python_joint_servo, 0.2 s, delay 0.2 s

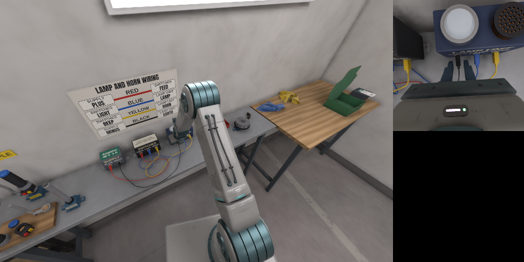R joints -9 48 3 104 -2 0 -5, 658 130 56, 46 13 -88, 30 -95 2, 25. Torso joints 565. Camera 4 134 780, 70 -14 -70, -20 -98 0
arm.servo_j([-0.158, 0.835, 0.057, 1.811, -0.033, 0.006, -0.095])
arm.gripper.move(0.025)
torso.move(0.565)

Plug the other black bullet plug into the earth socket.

arm.servo_j([-0.124, 0.684, 0.086, 1.955, -0.037, -0.024, -0.098])
arm.gripper.move(0.060)
